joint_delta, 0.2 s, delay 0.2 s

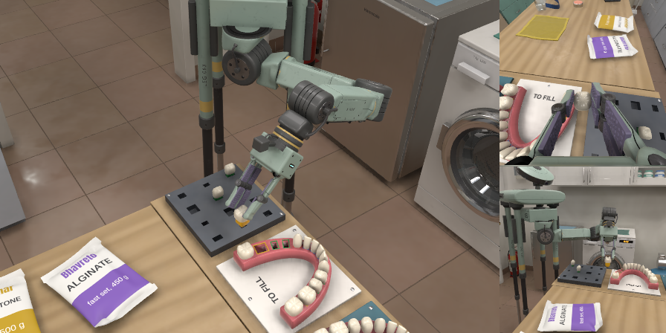R joints -67 88 61 104 81 72 6, 797 39 110, 53 -50 -69, -68 -73 0, 29. Torso joints 603. Base. Camera 1604 106 933, -75 -5 -66, -8 100 1

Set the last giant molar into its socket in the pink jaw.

R558482477324397601773472 B500500500
